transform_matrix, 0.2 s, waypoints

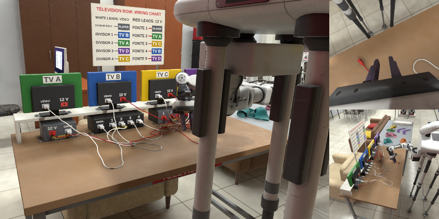R 503 -78 100, -47 14 -87, 25 97 3, 27. Base. Camera -395 611 467, 82 -52 -25, -53 -85 3
matrix: -0.849 0.246 -0.467 0.503 0.202 0.969 0.141 -0.078 0.488 0.025 -0.873 0.100; gripper: 0.027
base: 0.000 0.000 0.000

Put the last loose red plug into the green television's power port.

matrix: -0.872 -0.063 -0.485 0.480 -0.057 0.998 -0.027 -0.133 0.485 0.004 -0.874 0.090
base: 0.000 0.001 0.000
